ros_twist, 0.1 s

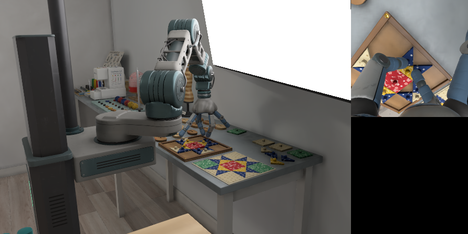R 509 150 52, 0 -5 -100, 0 -100 5, 16, tips 0 -17 157, 123 0 138, 0 18 157, -124 0 138. Base. Camera -245 -963 465, 46 85 -24, 87 -48 -3

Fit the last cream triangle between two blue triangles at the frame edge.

twist: {linear: {x: 0.090, y: -0.149, z: 0.040}, angular: {x: -0.25, y: -0.02, z: 0.34}}
gripper: {position: 0.016}
thumb: {thumb_x: 0.000, thumb_y: 0.000, thumb_z: 0.000}
index: {index_x: 0.000, index_y: 0.000, index_z: 0.000}
middle: {middle_x: 0.000, middle_y: 0.000, middle_z: 0.000}
ring: {ring_x: 0.000, ring_y: 0.000, ring_z: 0.000}
cmd_vel: {linear: {x: 0.000, y: 0.000}, angular: {z: 0.00}}
